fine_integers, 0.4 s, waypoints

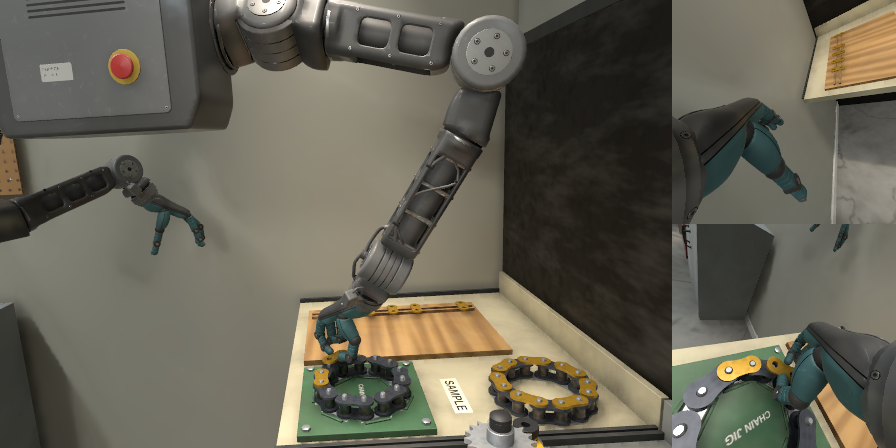R 75 -312 51, -2 4 -100, 64 77 1, 8, tips 18 30 106, 18 63 108, 6 44 63, -10 43 56. L 352 121 209, -1 -1 -100, -71 71 0, 96, tips 15 12 123, 21 -106 124, 4 -106 125, -13 -107 122. Base. Camera -713 -439 456, 97 14 -18, 14 -99 -5
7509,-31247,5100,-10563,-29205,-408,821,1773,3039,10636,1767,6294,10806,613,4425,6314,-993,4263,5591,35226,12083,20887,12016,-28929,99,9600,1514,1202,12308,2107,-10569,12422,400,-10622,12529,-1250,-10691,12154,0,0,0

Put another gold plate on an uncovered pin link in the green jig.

7512,-31339,4649,-10449,-29273,-602,0,1796,3683,10308,1875,5542,10459,615,4431,6312,-991,4266,5583,35234,12105,20898,12015,-28929,96,9600,1501,1195,12310,2112,-10564,12425,400,-10617,12531,-1257,-10692,12154,2,-5,4
